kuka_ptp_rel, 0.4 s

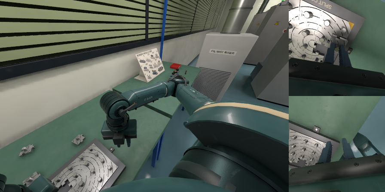R joints 75 41 -77 135 -96 100 129, 302 -121 111, 1 0 -100, -60 -80 0, 28. L joints 101 43 -115 137 -98 72 -63, 290 142 60, 0 0 -100, -40 91 0, 13. Torso joints 402. Base. Camera 96 -56 495, 62 -52 -59, -64 -77 0

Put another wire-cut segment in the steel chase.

L: PTP_REL {A1 -0.60, A2 -0.28, A3 -0.54, A4 0.10, A5 -1.71, A6 -0.18, A7 0.84}
L: GRIP(0.4)
